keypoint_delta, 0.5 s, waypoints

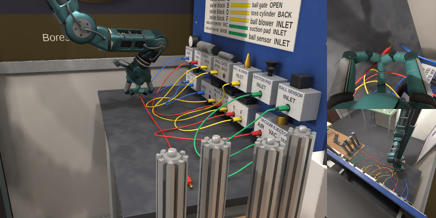R -97 327 1121, -7 81 58, 80 -30 52, 1, tips 0 -10 136, 6 3 133, -9 5 136. Base. Camera 375, 0 34 94, 100 -1 0

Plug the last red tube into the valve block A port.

R491494499521497506516499498t500510493i492495494m514492489 B500500500
